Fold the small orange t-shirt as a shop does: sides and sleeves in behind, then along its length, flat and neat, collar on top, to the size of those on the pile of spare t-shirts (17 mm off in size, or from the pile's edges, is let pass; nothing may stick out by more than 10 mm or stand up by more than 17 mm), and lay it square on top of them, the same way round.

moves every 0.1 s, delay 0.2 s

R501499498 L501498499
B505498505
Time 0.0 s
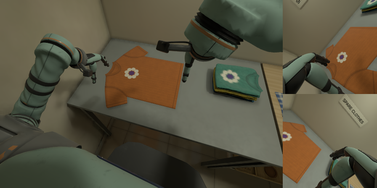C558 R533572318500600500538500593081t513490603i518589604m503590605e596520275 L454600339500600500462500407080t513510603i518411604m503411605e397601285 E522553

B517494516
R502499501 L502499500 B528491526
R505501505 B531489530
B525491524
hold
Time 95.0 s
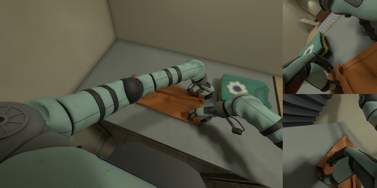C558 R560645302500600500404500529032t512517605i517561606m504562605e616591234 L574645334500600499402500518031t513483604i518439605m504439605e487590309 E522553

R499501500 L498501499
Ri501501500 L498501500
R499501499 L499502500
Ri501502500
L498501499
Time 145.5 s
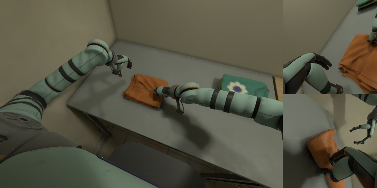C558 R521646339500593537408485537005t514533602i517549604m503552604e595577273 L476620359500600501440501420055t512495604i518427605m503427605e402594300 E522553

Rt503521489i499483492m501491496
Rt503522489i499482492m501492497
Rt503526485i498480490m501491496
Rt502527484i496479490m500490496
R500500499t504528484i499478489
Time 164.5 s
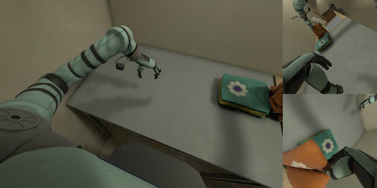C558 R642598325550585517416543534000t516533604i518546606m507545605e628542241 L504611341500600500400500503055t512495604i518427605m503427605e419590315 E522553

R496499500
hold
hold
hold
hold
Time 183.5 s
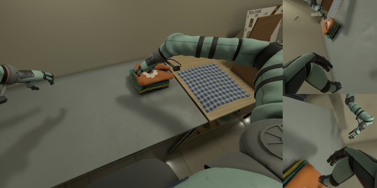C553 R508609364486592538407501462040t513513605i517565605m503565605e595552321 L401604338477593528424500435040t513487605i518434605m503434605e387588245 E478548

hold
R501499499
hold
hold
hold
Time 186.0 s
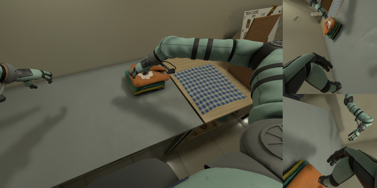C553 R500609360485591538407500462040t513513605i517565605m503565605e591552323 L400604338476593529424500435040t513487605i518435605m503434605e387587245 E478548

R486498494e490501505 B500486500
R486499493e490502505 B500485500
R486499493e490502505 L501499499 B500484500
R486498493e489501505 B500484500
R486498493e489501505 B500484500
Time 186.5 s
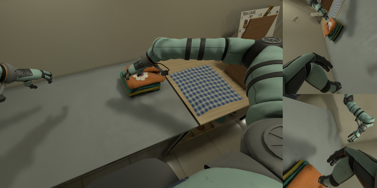C553 R493609357485591538407500463040t513513605i517565605m503565605e587552326 L400604338476593529424500435040t513487605i518435605m503434605e387587245 E478548

R485498493e488501505 B500483500
R485498493e488502505 B500483500
R485498492e488501505 B500484500
R485499492e487502505 B500484500
R485498493e488502504 B500483500
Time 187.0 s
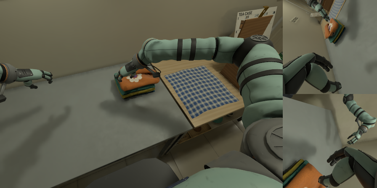C553 R484609354485591538407500463040t513513605i517565605m503565605e580552328 L400604338475593529424500435040t513487605i518435605m503434605e387587245 E478548

R486499493e487502504 B500483500
R486499493e487502504 B500484500
R486498493e487501504 B500484500
R486498493 B500485500
R487498494 B500486500
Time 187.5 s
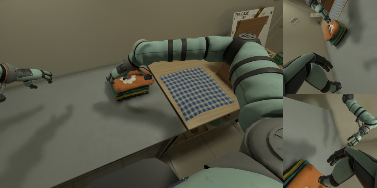C553 R476609350485591538407500462040t513513605i517565605m503565605e573553330 L400604338475593529424500435040t513487605i518435605m503434605e387587245 E478548

R487498493 B500486500
R488499493 B500486500
R490499494 B500487500
R491498495 B500489500
R491498495 B500490500
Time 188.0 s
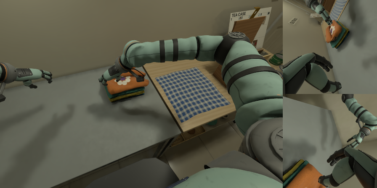C553 R469609348485591538407500463040t513513605i517565605m503565605e567553332 L400604338475593529424500435040t513487605i518435605m503434605e387587245 E478548

R491499495 B500490500
R492499495 B500491500
R494498496500500501500 B500493500
R495498497 B500494500
R495498497 B500495500
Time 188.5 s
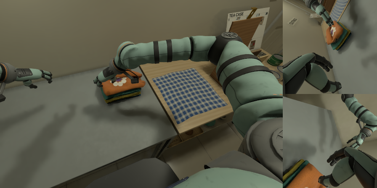C553 R465609346485591537407500463040t513513605i517565605m503565605e563554332 L400604338475593529424500435040t513487605i518435605m503434605e387587245 E478548

R496498497 B500496500
B500497500
hold
R498499498 B500500499
R496499497500499500500 B500500497
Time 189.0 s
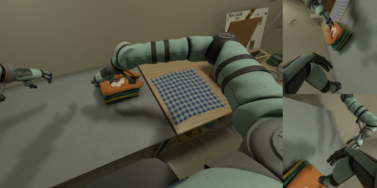C553 R463609345484591537407499462040t513513605i517565605m503565605e562554332 L400604338475593529424500435040t513487605i518435605m503434605e387587245 E478548

R495498497 B500500495
R494498497500498500500 B500500493
R492499496500498500500 B500500490
R491499495500498500500 B500500487
R489498494500497500500 B500500485
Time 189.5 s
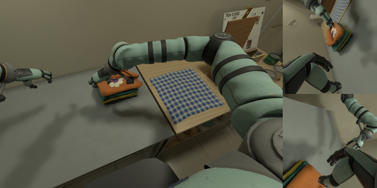C553 R460609344484592537408500460040t513513605i517565605m503565605e559554333 L400604338476593529424500435040t513487605i518435605m503434605e387587245 E478548

R487498493500496500500 B500500484
R485498493500496500500 B500500482
R484498492501496501500 B500500480
R484499491501496501500 B500500479
R484499491500496500500 B500500478
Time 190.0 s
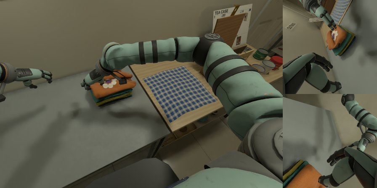C553 R452609341481591536411500454040t513513605i517565605m503565605e551555333 L400604338475593529424500435040t513487605i518435605m503434605e387587245 E478548

R483498490500495500500 B500500477
R483498489500495500500 B500500477
R483499489500496500500 B500500477
R483499489500496501500 B500500477
R484498490500496501500 B500500478
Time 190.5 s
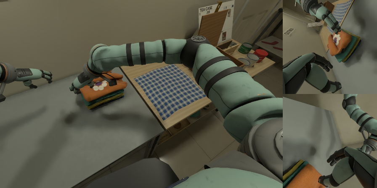C553 R442609335479592534416500446040t513513605i517565605m503565605e541557332 L400604338475593529424500435040t513487605i518435605m503434605e387587245 E478548

R486498490500496500500 B500500479
R487498490500496500500 B500500481
R488498490501496501500 B500500483
R490498491501497501500 B500500484
R492498493500498500500 B500500486
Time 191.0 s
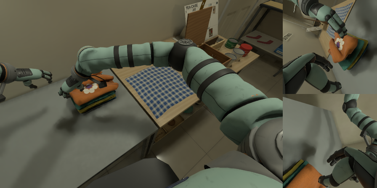C553 R433609330475591532420500440040t513513605i517565605m503565605e533559330 L400604338475593529424500435040t513487605i518435605m503434605e387587245 E478548

R493499493500498500500 B500500489
R495499494500498500500 B500500491
R497498496e494499498 B500500493
R499498498e496498499 B500500496
hold
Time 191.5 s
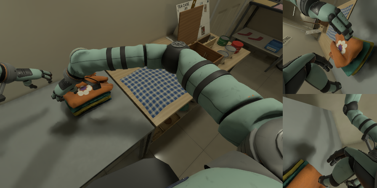C553 R429609327475592531422500437040t513513605i517565605m503565605e529559328 L400604338476593529424500435040t513487605i518435605m503434605e387587245 E478548

R501498499
hold
hold
hold
E512499
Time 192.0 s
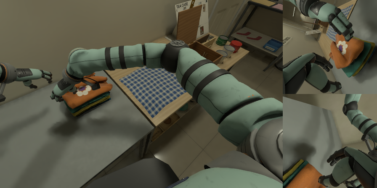C553 R429609327475592531422500437040t513513605i517565605m503565605e529558328 L400604338476593529424500435040t513487605i518435605m503434605e387587245 E478548

E538497
E570495
E593494
E597494
E579495
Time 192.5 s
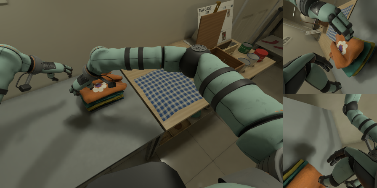C553 R454609342483592536409500458040t513513605i517565605m503565605e551559318 L429604359483593534411500455040t513487605i518435605m503434605e393587271 E492547

E548497
hold
hold
hold
hold
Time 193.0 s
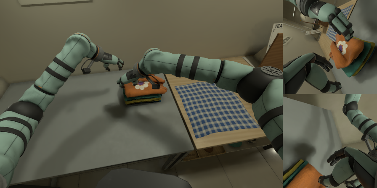C552 R485609350493592540401500484040t513513605i517565605m503565605e573559301 L466604373493593537402500481040t513487605i518435605m503434605e408588299 E508546

hold
hold
R500499499 L503498500500501500500m500501500
R499500500t500501500 L506498502500502500500t500499500
R498502501500500499500 L510499505501504500500
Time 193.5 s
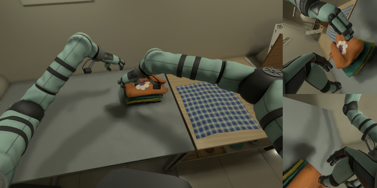C552 R485609350493592540401500484040t513513605i517565605m503565605e573559301 L467604374493593537402500482040t513487605i518435605m503434605e409588299 E508546

R498504501500500498500t500502500i500499500m500499500 L513500507501505500500
R497504502500500498500t500501500 L515501507500506500500i500501500
R496505502500500498500t500501500 L515502508501507500500
R496506501 L515504508501507500500m500501500
R497506501500500498500 L514504507501507500500t500499500
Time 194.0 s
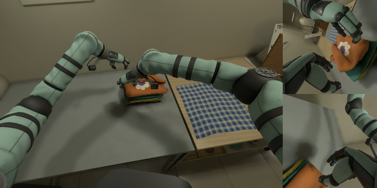C552 R483612352496592539401503484038t513514605i517564605m503565605e568560302 L473606378497592538400500492038t513486605i518435605m503435605e416587303 E508546

R498506501 L514505505501507500500
R498506500501500498500 L513506505501507500500
R499506500 L511507504501506500500
R499507500500500499500 L511508503501505500500
R499507499500500499500 L510510503500505500500
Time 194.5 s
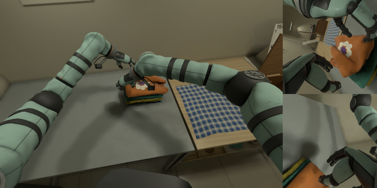C552 R482617353499592540402506484038t513514605i517564605m503564605e565562302 L480610382503592539400500506037t513486605i518435605m503436605e424586307 E508546

R499506499501500498500 L509512502500505501500
R499505499 L507511501500504501500
R500504499 L505509500501503500500
R501502498 L504506499501502500500
R501501498 L503503499500501500500
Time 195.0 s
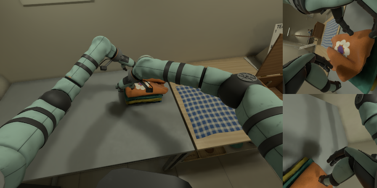C552 R481621353501592540402508484038t513514605i517564605m503564605e562564301 L484616384505592539401500514037t513486605i518435605m503436605e429586308 E508546

L501500499
hold
hold
hold
hold
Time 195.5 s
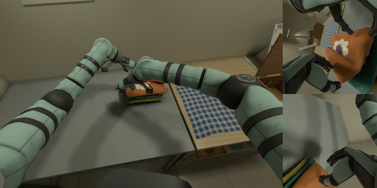C552 R481622353501592540402508484038t513514605i517564605m503564605e562564301 L485618384506592539401500515037t513486605i518435605m503436605e430587308 E508546

L501498498
R501498498 L502498498
hold
hold
hold
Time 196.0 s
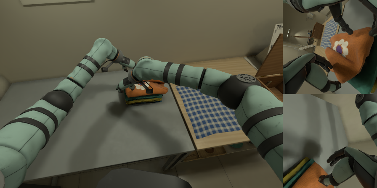C552 R481622353501592540402508484038t513514605i517564605m503564605e562564301 L485618384506592539401500515037t513486605i518435605m503436605e430587308 E508546

R501499499 L501499498
R501500499500500499500 L500501498
R501502498 L500504498
R501504498 L500506498500500499500t500501500m500499500
R501505498 L500507498
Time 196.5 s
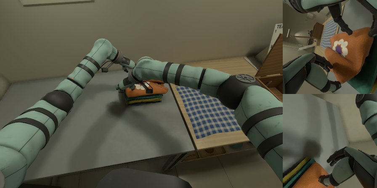C552 R481622353502592540402509484038t513514605i517564605m503564605e562565301 L485619384506592539401500515037t513486605i518435605m503436605e430587307 E508546

R501506498 L500508498500500499500i500499500
R501506498 L500509498
R500506498 L500509498500501499500
R501506498 L500509498
R501505498 L500508498500500499500t500501500m500499500
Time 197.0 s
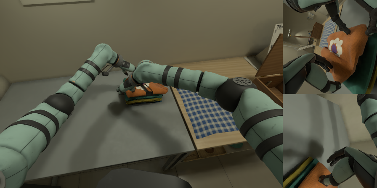C552 R481626353502592540402509484038t513514605i517564605m503564605e561567301 L485625384508592538401502515039t513486605i518435605m503435605e431590306 E508546

R501504498 L500506498
R501503498 L500505498
R501502499 L500503499
R501501499 L500501499
hold
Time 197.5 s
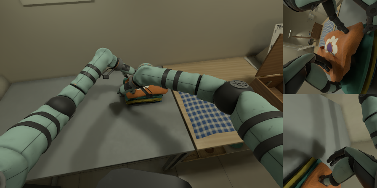C552 R481629353502592540402509484038t513514605i517564605m503564605e561569300 L485629384509592538401503515040t513487605i517434605m503434605e431591306 E508546

hold
hold
Li501500500
R501500499 L501501499
R501501499 L501502498
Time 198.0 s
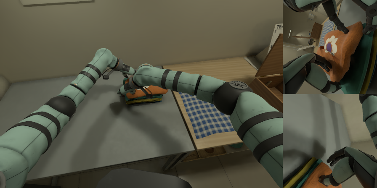C552 R481630353502592540402509484038t513514605i517564605m503564605e561569300 L485629384509592538401503515040t513487605i517434605m503434605e431591306 E508546

R500501498 L500501498
R500501498 L500501498
Rt500501499 L500501499
hold
Rt501501499
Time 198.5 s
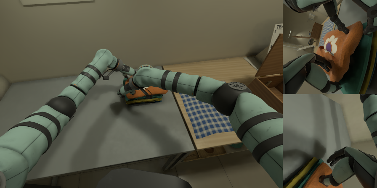C552 R481631353502592540402509484037t512514605i517564605m503564605e560570300 L485630384509592538401504515040t513487605i517434605m503434605e432591306 E508546

R500499499
Rt501500500 Li501501501
R501499499
Rt501500501
hold
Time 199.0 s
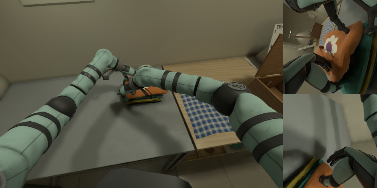C552 R481631353502592540402509484037t512514604i517564605m503564605e560570300 L485630384509592538401504515040t513487605i517434606m503434605e432591306 E508546

hold
R500499500
Rt502500500
R501499499 Li501501500
hold
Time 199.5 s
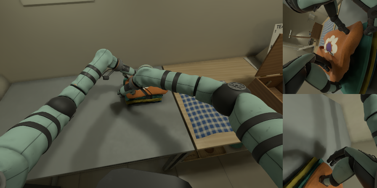C552 R481631353502592540402509484037t513514605i517564605m503564605e560570300 L485629384510592538401504515040t513487605i517434606m503434605e432591306 E508546

Li502501499
hold
hold
hold
L500500498
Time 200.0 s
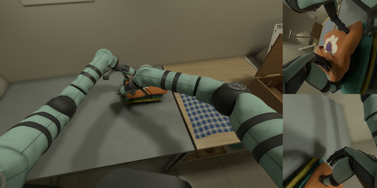C552 R481631353502592540402509484037t513515604i517564605m503564605e560570300 L485630384509592538401504515040t513487605i518434605m503434605e432591306 E508546

R501500499500500502500t501500500
R501500499499500505500 L500501498i501500501
hold
Li500501501
R501500499500500501500
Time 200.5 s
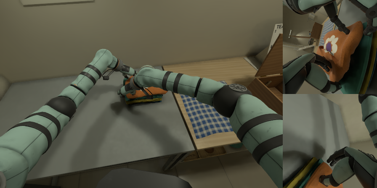C552 R481631353498592539401505484037t513514604i517564605m503564605e561572300 L485630384509592538401504515040t513487605i518434605m503434605e431592306 E508546

Rt500502500i500498500m500498500 Lt500498500i500502500m500502500
Rt501506500i500496500 Lt500495500i500504500
Rt500501500i500499500 Lt500498500i500502500
R500501500t501507499i500496499m500497499 Li501501500
Rt501502500i500499500m500498500 Lt500499500i501503500m500502500
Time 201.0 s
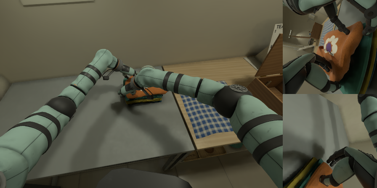C552 R482631353498592539401504484034t512516604i517562605m503563605e562572300 L484630384509592538401504515036t513484605i517436606m503436605e431592306 E508546

R500500499t501505500i500497500 Lt500493499i501505499
Rt501499500i500500501 L500502500t501483497i500511498m500505499
Rt501509498i500495499m500497499 Lt502477493i500516496m500508498
Rt501502500i500499500m500498500 L499500499t502480494i500515497m500508498
Rt501505500i500497500 L499500499t501489497m500506499
